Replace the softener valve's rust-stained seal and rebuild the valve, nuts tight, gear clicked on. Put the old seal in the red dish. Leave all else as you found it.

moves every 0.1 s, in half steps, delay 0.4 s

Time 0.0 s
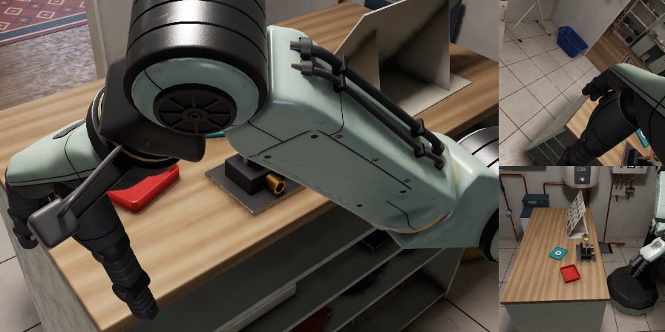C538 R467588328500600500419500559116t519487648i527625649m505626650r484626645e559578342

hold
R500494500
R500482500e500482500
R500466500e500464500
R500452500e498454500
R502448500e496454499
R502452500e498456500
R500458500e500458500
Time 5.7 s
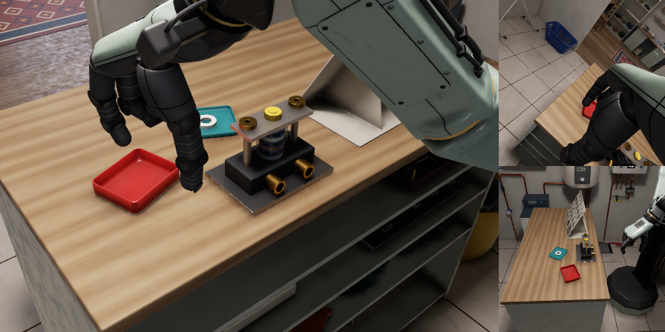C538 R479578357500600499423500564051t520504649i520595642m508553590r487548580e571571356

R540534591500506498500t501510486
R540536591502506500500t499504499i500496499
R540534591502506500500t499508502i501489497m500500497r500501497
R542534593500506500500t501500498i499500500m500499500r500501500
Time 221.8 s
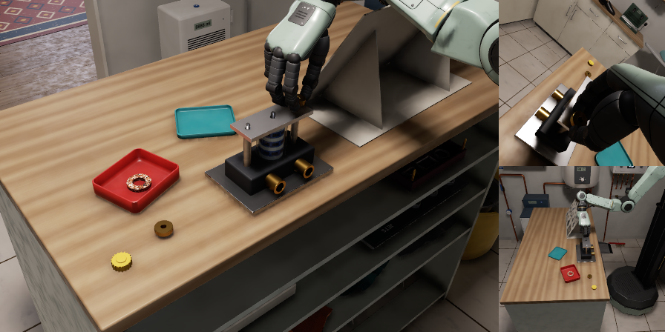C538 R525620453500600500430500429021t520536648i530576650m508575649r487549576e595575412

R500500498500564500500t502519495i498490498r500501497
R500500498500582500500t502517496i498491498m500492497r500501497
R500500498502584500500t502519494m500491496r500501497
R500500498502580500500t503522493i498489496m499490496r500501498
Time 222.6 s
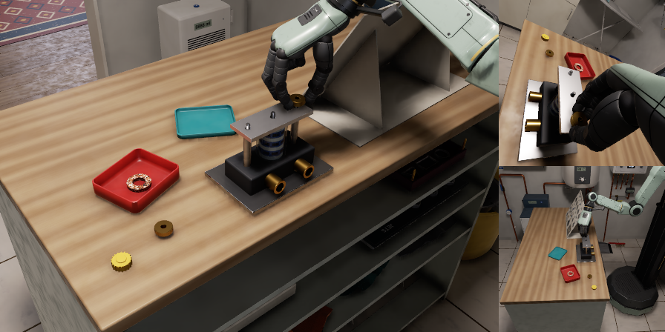C538 R525620453501600499401501483021t519536649i531575650m508575650r487550568e605583398

R500500500502564500500
R500500502502562500500
R500498500500564500500
R500498502500566500500
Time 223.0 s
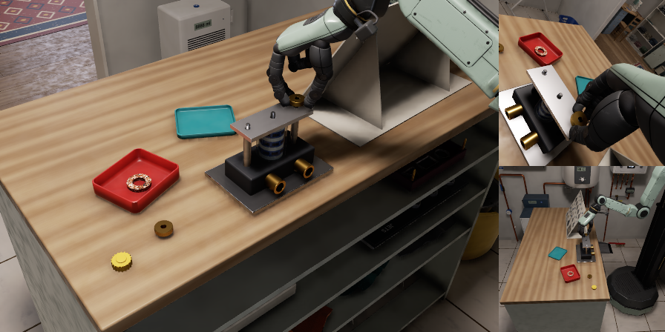C538 R525620453500600499410501544020t519536648i531576650m507575650r487551567e611586387

R500500502500566498500
R500498502500566498500
R500500502500568500500
R500500502500572500500
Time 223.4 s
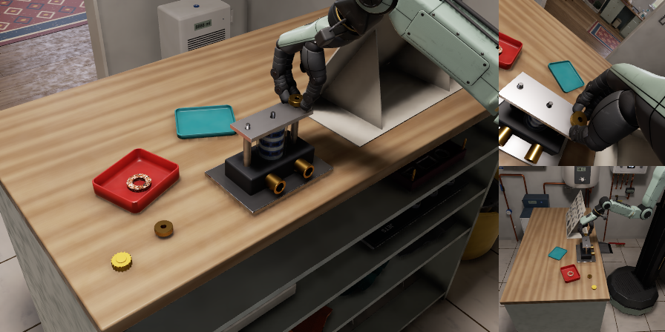C538 R525620453500600499441501581020t520536648i531576650m507575650r487551567e612587382

R500498502500576498500
R500500502500580498500
R500500502500580498500t501517495i499491498m500493497
R502498502498562498500t501506498i500497499m500498499
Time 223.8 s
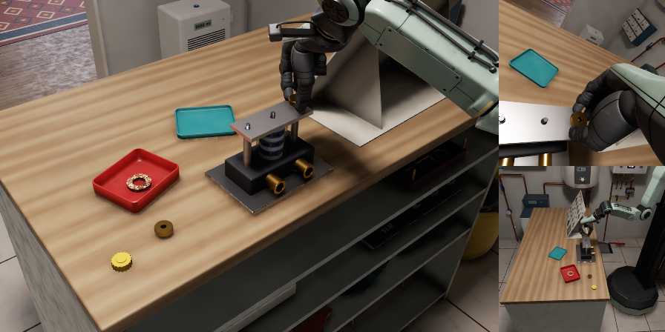C538 R525620453499600499489501599020t520536649i531576650m507574650r487551567e606586383

R502498502498538498500t501500500i500501500m500501500
R502500502498506498500t501500500
R502500502498476500500t501501500i500502500m500501500
R502500500498448500500t501501500i500502500m500501500
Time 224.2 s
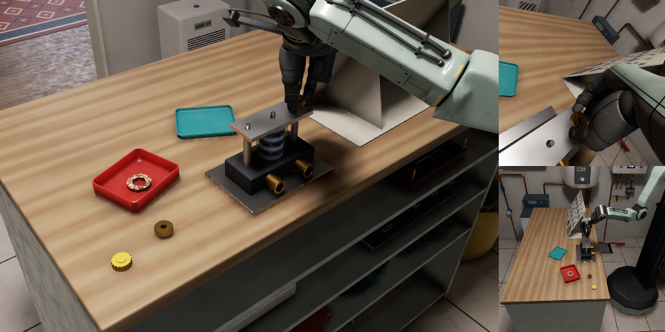C538 R524620453499600501540500592020t520536649i531575650m507574650r487551567e593582387

R502502500498426500500t500499500i500504500m500503500
R502502500500418500500t500497499m500504500
R502500500500422500500
R500500498500424502500
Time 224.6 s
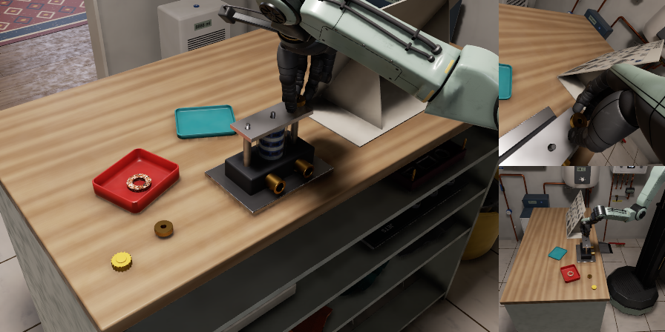C538 R524619453499600500543500590025t520532649i531577650m507576650r487551567e590581388

R500502498500428502500t500501500m500502500r500498504
R500502498500432502500r500497507
R500500500500434502500r500497508
R502500500500434502500i500501500m501500500r500499507
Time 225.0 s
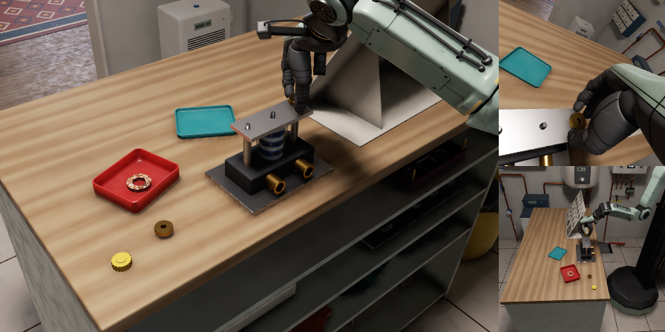C538 R525619453501600499486501599031t520530648i531580650m507580650r487551567e603585384

R502500500500434502500r500500505
R500500500500436502500
R500500500500436502500
R500500500498432500500r500500501
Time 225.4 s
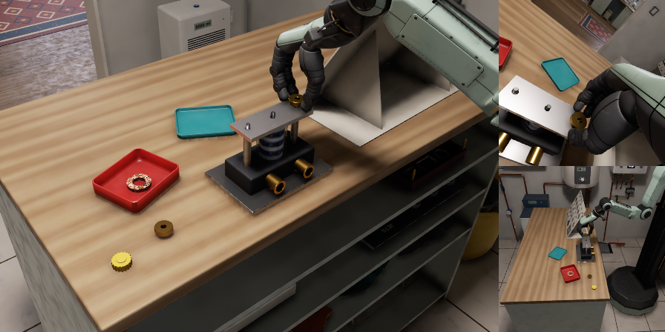C538 R525619453501600500439501579031t520531648i531580650m508581650r487548575e611587382

R500500500498432500500
R500500502498430502500
R500500502498424502500
R500498500498422500500i500499500m500498500
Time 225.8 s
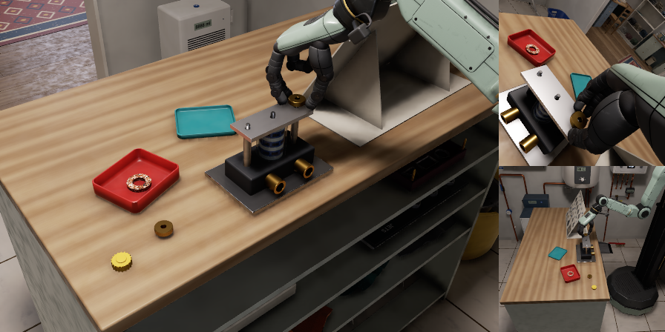C538 R525620453500600500409500541031t520531648i531581650m508581650r487548579e612587385

R498498500498418500500t499504500i500495500m500495500
R500500500498414500500t499507500m500495500
R500498500498426500500t500504500i500495500m500495500
R500498500498448500500t500500501i499500500m500499500
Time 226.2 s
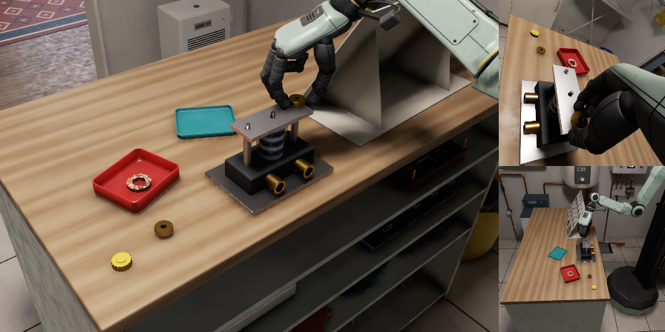C538 R525620453500600500400500494031t520531648i531581650m508581650r487548580e607584395

R500498500498480500500t500506498i499496499m500496498r500500499
R502500498500512500500t501516495i499492497m499492496r500500496
R502500498500542500500m499493497
R500498498500570500500i499492498r500500496
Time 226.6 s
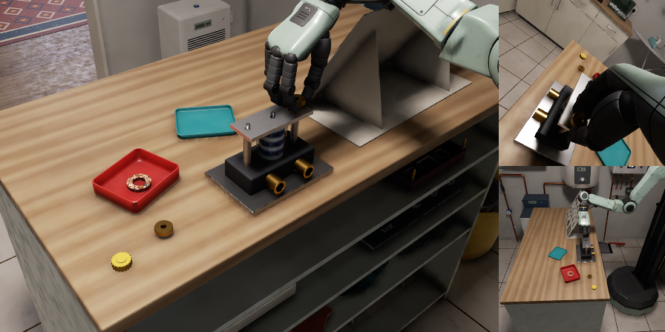C538 R524620453500600500424501435023t520535649i531577650m508576650r487548580e597577409

R500498500500584500500t502518495i498491498m500491497r500500497
R500498500500584500500t503520494i498490497m500490496r500500497
R500498500502580500500r500501497
R500498500502576500500r500501497
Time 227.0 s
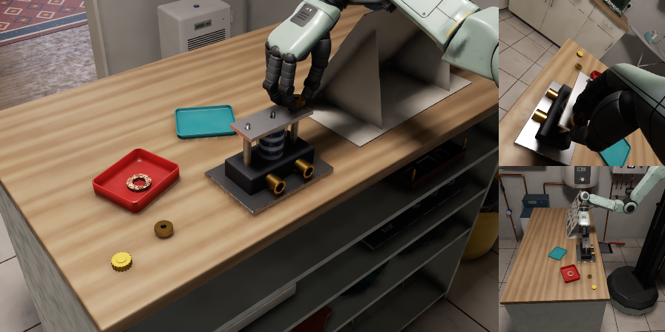C538 R525620453501600500414501449020t519537648i531576649m508575649r487548576e598578408

R500498500502572502500r500501497
R500498500502570502500
R500498500502568500500m500491497r500501497
R500498500502564500500
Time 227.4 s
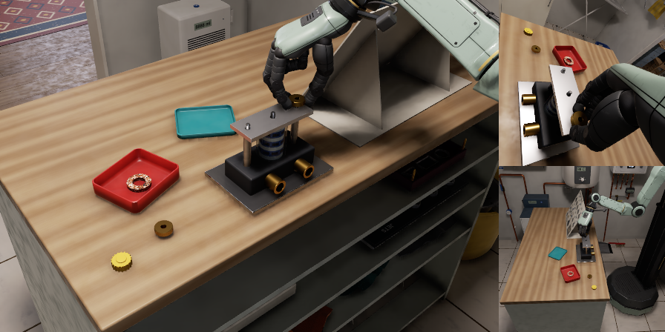C538 R525620453501600499400501508020t519537648i531576650m508575649r487549572e607584394

R500498500502564500500
R500498500500564500500r500502499
R500498502500564500500
R500498502500566498500
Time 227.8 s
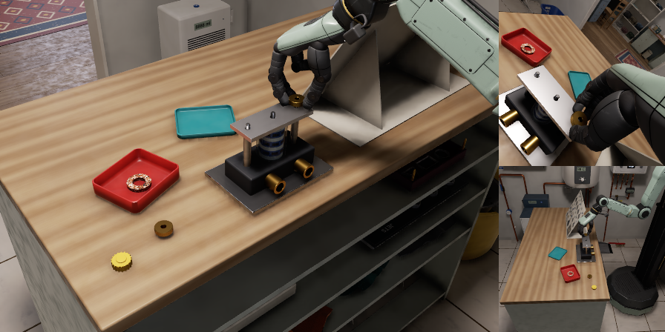C538 R525620453500600499418501557020t519537648i531576650m508575649r487550568e612587385

R500498502500566498500
R500498502500568500500
R500498502500572500500
R500498502500576498500
